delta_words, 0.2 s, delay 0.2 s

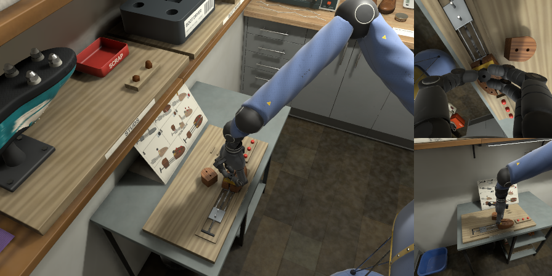R 67 1042 726, -1 100 0, -57 -1 82, 16, tips 0 -21 158, 15 18 160, -15 18 160. Base. Camera 1150, -2 74 67, 100 3 0

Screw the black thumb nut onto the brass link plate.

R left 1 down 6 near 2 close 15t500504498i500497499m500496498 B500500500
